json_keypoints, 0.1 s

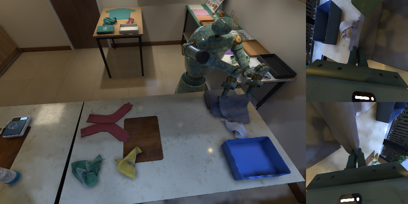R 613 -133 159, 49 -51 -71, 78 -12 62, 6. L 649 60 165, 47 -51 -71, -78 14 -61, 7. Base. Camera 1134 -833 981, -59 15 -79, 26 97 -1
{"right": {"points": [554.8, -71.9, 244.5, 602.9, -131.1, 150.9, 623.4, -134.3, 167.2]}, "left": {"points": [592.1, 121.6, 251.0, 638.7, 61.7, 157.1, 659.3, 58.0, 173.4]}, "base": [0.0, 0.0, 0.000]}

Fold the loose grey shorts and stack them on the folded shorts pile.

{"right": {"points": [553.7, -71.6, 243.9, 602.5, -130.9, 150.8, 622.0, -133.9, 166.4]}, "left": {"points": [591.6, 121.7, 251.4, 638.7, 61.8, 157.7, 658.6, 58.2, 173.6]}, "base": [0.0, -0.1, 0.000]}
